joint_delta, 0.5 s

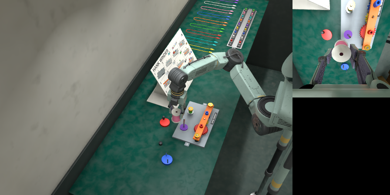R joints 51 105 -71 111 111 -101 -25, 653 58 163, 2 0 -100, -100 0 -2, 49. Torso joints 599. Base. Camera 300 1018 1361, 33 -60 -73, -91 -42 -6

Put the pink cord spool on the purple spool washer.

R569478521570508494502491 T502 B500500500
